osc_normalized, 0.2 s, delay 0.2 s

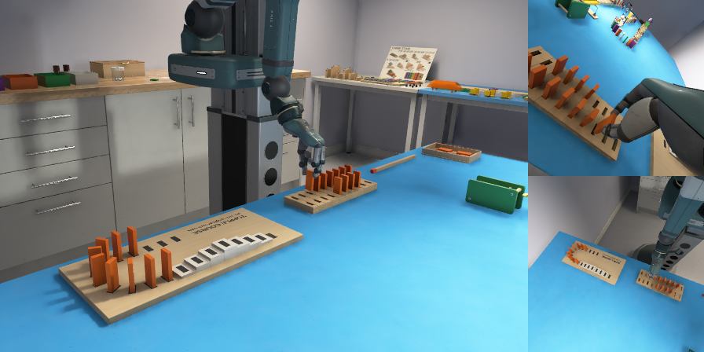R 50 420 78, -1 2 -100, 2 100 2, 7, tips 15 32 125, 15 65 126, 7 43 69. Base. Camera 927 1127 433, -67 -67 -31, -71 70 2

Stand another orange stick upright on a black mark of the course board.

[-0.002, -0.050, 0.071, 0.000, 0.000, 0.000, 1.00, 0.000, 0.000, 0.000, 0.000, 0.000, 0.000, 0.000, 0.000, 0.000, 0.000, 0.000, 0.000]
